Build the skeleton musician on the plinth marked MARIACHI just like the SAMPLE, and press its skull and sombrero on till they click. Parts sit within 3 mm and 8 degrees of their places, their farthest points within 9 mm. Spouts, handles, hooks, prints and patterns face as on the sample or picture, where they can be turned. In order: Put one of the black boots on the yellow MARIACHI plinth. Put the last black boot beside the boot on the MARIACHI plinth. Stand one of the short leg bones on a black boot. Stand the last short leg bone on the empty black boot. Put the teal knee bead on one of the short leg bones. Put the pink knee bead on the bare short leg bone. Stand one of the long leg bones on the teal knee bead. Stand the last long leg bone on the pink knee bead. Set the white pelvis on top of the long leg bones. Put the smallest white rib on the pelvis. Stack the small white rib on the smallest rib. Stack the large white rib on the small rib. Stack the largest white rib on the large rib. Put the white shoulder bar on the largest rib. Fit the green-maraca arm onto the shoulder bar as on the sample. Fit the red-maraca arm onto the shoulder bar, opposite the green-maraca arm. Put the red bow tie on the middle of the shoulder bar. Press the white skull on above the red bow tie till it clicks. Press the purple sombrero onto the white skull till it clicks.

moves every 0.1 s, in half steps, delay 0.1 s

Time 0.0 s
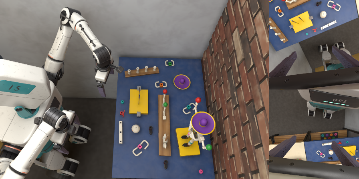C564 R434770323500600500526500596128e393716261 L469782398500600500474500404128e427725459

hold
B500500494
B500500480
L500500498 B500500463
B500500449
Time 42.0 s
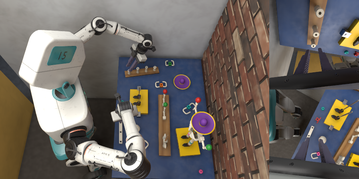C564 R491818361496599515595500530034e505718285 L496849462459589481540500409030e454759476

hold
hold
L500514502
L500530502
L500542500502502502500
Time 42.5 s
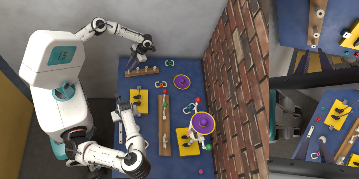C564 R491818361496599515595500530034e505718285 L495851462459589481540500409030e454760476

L500546500
L500538500500500500500
L500524500e504508494
L500510500
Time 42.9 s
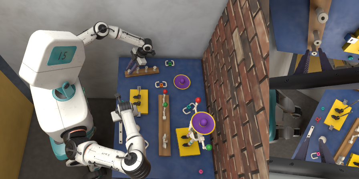C564 R491818361496599515595500530034e505717285 L495860462458589482540500408030e457766473

hold
hold
L500500500500500500470
hold
hold
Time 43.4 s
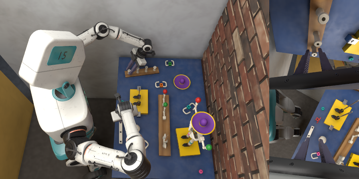C564 R491818361496599515595500530034e505717285 L495860463458589482540500408030e457766473

hold
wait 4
L500490500
L500478500
L502468500500496500500
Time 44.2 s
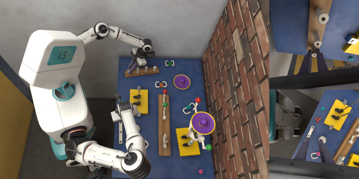C564 R491818361495599515595500530034e505717285 L495859462458589482540500408016e456764474

L504458496500492500500
L509440483500482500500
L518422471500472500500
L523414456500466500500e490452507
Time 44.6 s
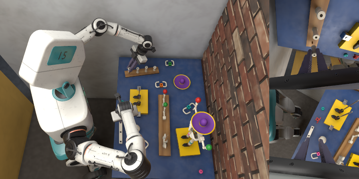C564 R491818361495599515595500530034e505717285 L496850461460589479546500411016e455760476

L527416446498464500500e494454502
R500500500 L529424442498462502500e498458496
L528430438498462502500
L526434434500462500500
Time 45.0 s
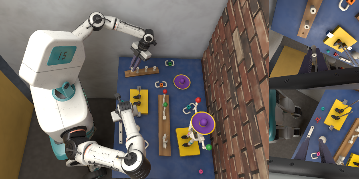C564 R491818361496599515595500530034e505717285 L503830448468589468571501430016e453748476

L522438433500462500500
L522442431498462500500
L520448427498462500500
L517454421500462500500
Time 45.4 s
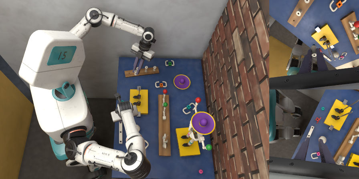C564 R491818361495599515595500530034e505717285 L508817433478589460588501452016e451741476

L515462415500462500500
L513474411498462500500
L511488409498464500500
L509508417500468500500
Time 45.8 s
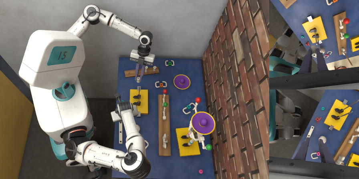C564 R491818361495599515595500530034e505717285 L511810417488589456597501476016e450736475

L508524433500474500500
L506528460498482498500
L503522482498488498500
L502512496
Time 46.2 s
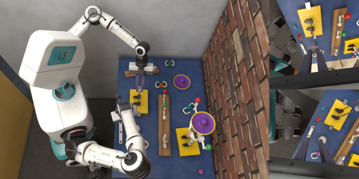C564 R491818361495599515595500530034e505717285 L512814402497589455600500495016e452735472

hold
hold
hold
L500506502
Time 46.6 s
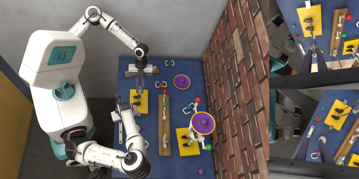C564 R491818361496599515595500530034e505717285 L512815402499589454600500498016e452735472

L500512504498500500500
L500514504
L500514502
L500512500
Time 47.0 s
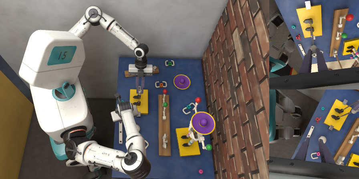C564 R491818361496599515595500530034e505717285 L513817402499588453600500498016e452737473

L500512498
L500510500
L500510500
hold
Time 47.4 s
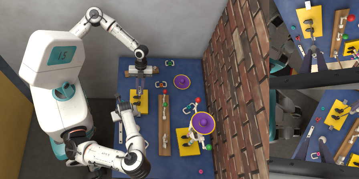C564 R491818361496599515595500530034e505717285 L512820402499588453600500498016e453738473

hold
hold
L500514500
L500530500
L500546500
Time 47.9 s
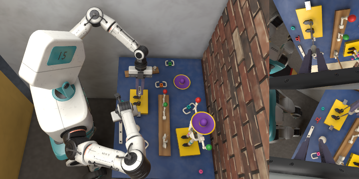C564 R491818361496599515595500530034e505717285 L512822402499589453600500498016e453739473

L500556502e512526497
L500560500498500500500e512530497
L500560500e512528495
L500558500500500500500e512530495
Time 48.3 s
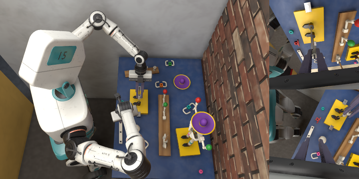C564 R491818361495599515595500530034e505717285 L512836402498588453600501497016e456746472

L498558500
L500554500
L500548502
L500532502
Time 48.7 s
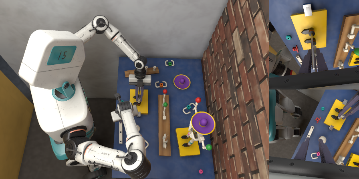C564 R491818361496599515595500530034e505717285 L512847402498588453600501497016e458752472

L500520500
hold
L500502500500500500514
hold
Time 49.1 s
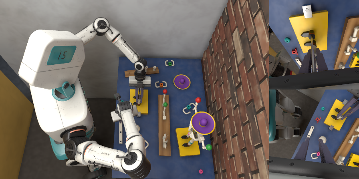C564 R491818361496599515595500530034e505717285 L512850402499588453600500497016e459755471

hold
hold
L500500500
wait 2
L500486500
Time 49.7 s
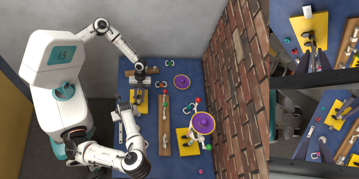C564 R491818361495599515595500530034e505717285 L512851402498588453600501497030e459755471

L500470500
L500450500
L500432500e490454503
L500420500
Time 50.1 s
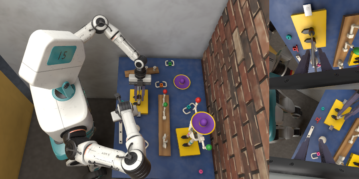C564 R491818361495599515595500530034e505717285 L512840402499588453600500498030e457749472

L500414500
L500414500
L502420504502498500500
L513436523504490502500
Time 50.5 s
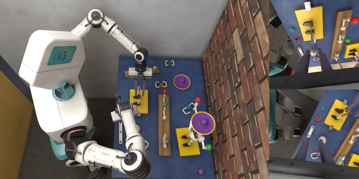C564 R491818361495599515595500530034e505717285 L513822403499589453600500498030e453739473

L527454546504482502500e484470503
L538476572506476502500
L546494589510470501500
L546510599512466501500
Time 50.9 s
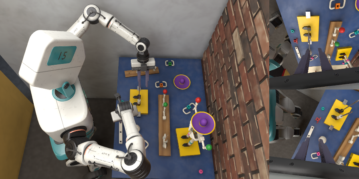C564 R491818361496599515595500530034e505718285 L520816417506591459599501516030e450735475

L542518600512466501500e491518517
L538526596510466503500e497522512
L536534592510464503500e504512502
L535538588512466503500e510514497
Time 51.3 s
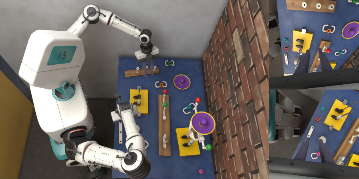C564 R491818361496599515595500530034e505717285 L529821438513594468591501541030e449738477

L535540586512466503500e512528499
L533548586510464505500e516538497
L531554584510464507500
L531562578510466507500
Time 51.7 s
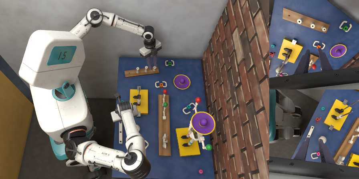C564 R491818361496599515595500530034e505717285 L536831457516597480577501564030e453746475

L528570568510468505500
L521570551508474506500
L514562533506480504500
L509544515504486502500
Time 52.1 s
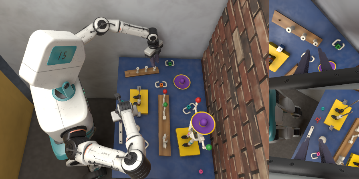C564 R491818361496599515595500530034e505717285 L541846469514598488563501578030e460757470

L504528506504492502500
L500512500502496500500
L500504500
hold
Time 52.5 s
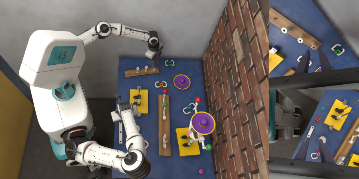C564 R491818361496599515595500530034e505717285 L541850469514598490559500581030e461759469

hold
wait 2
L500514500500500502500
L498530500
L498544498
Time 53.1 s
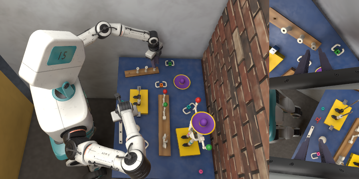C564 R491818361496599515595500530034e505717285 L541850470514599490559500581030e461760468

L500546500
L500538500
L500524500
L500512500
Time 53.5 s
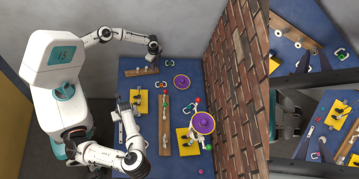C564 R491818361496599515595500530034e505717285 L541860469513599490559500581030e462766466

L500504500
hold
L500500500500500500470
hold
L500500500
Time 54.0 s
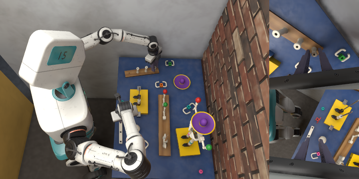C564 R491818361496599515595500530034e505717285 L541861469513599490559500581030e463767466

hold
hold
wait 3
L500490500
L500478500
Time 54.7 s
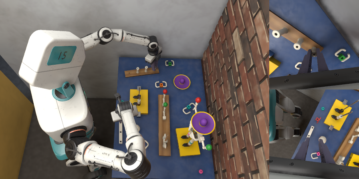C564 R491818361495599515595500530034e505717285 L541861469513599490559500581017e462767466

L500468500
L498462496
L491444481498506500500
L482426465498512500500
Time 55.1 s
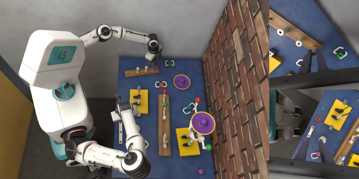C564 R491818361495599515595500530034e505717285 L541855469513599490559500581017e461763468

L475420449500520500500
L468424436500528502500e477436515
L464428428500530502500e481440509
L461432424498532502500e482446505
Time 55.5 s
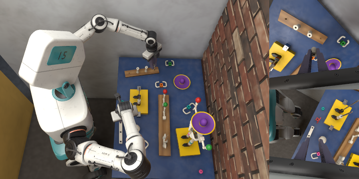C564 R491818361495599515595500530034e505717285 L536839459512599488570500571017e456749473

L461436422498534502500
L461438420498534502500
L459440420500534502500
L457442420500534500500
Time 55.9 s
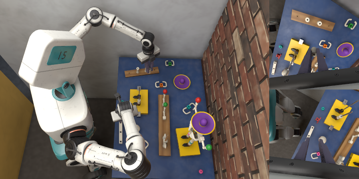C564 R491818361495599515595500530034e505717285 L527824442509599486586500552017e452738474

L455450417498532500500e493464488
L455462417498528502500
L459484426500522502500
L468504440500514502500
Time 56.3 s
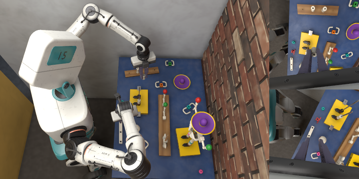C564 R491818361495599515595500530034e505717285 L517813424505599484595500530017e451731472

L480516461498508500500
L491518481
L498512496
hold
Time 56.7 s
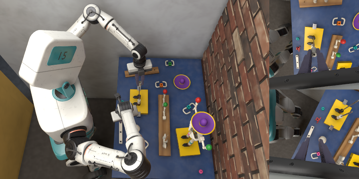C564 R491818361495599515595500530034e505717285 L513816415504599484597500523017e452731470

L500500500
hold
L500500500
L502504500
L502510498
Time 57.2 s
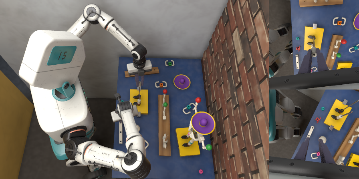C564 R491818361496599515595500530034e505717285 L513816415504599484597500523017e452731470

L500512498500498500500
L500512500
L500512500
L500512500
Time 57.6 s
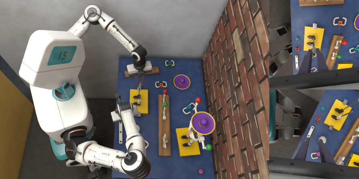C564 R491818361496599515595500530034e505717285 L513818414504599484597500524017e453732470

L500510500
L500508500
L500508500
L500506500
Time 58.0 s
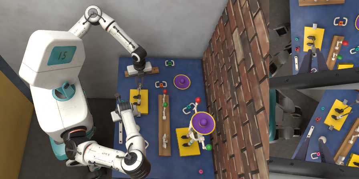C564 R491818361496599515595500530034e505717285 L513820414504599484597500524017e453733470

L500504500
hold
hold
hold
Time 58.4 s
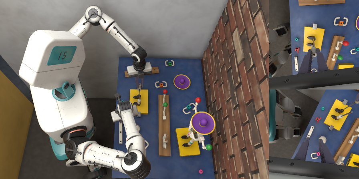C564 R491818361496599515595500530034e505717285 L513821414504599484597500524017e454733470

L500514500
L500530500e508506496
L500546500
L500554500
L500560500
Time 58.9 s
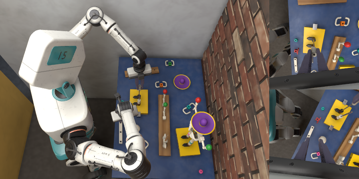C564 R491818361496599515595500530034e505717285 L513827414504599484597500524017e455735470

L500560500
L500560500
L500558500
L500552500e513522491
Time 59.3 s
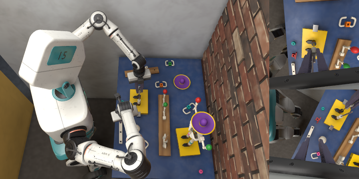C564 R491818361496599515595500530034e505717285 L513840414503599484597501524017e458742469

L500546500502500500500
L500534500
L498520500
L500508500
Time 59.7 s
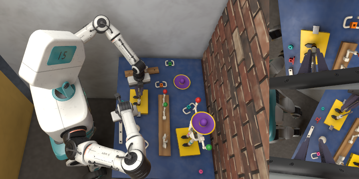C564 R491818361496599515595500530034e505717285 L513850414503599484597500524017e460747467

L500502500500500500513
hold
hold
hold
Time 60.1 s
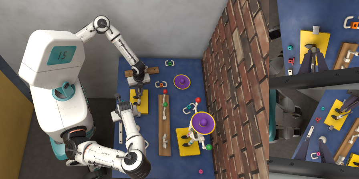C564 R491818361496599515595500530034e505717285 L513851414504599484597500524017e461747468

hold
hold
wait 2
L500488500
L500472500
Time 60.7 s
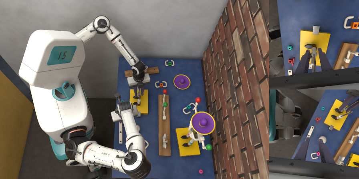C564 R491818361495599515595500530034e505717285 L513851414504599484597500524030e460747468

L500452500
L500436500
L500424500
L498418500e480458505
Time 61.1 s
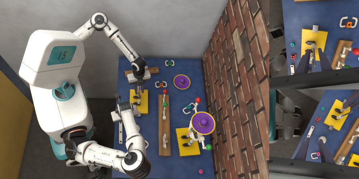C564 R491818361495599515595500530034e505717285 L513840414504599484597500524030e458742469

L500416500e480454501
L498420500e480460501
L486436501e478468507
L468458502500502500500e473476516
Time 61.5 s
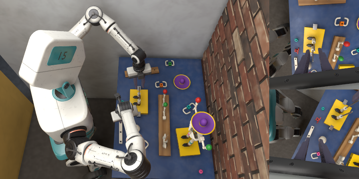C564 R491818361495599515595500530034e505718285 L512822414504599484597500524030e454733470

L448488497500506500500e469484522
L432518494500510502504e473496524
L429548488498514502500e485510519
L435570482498518500500e499518510
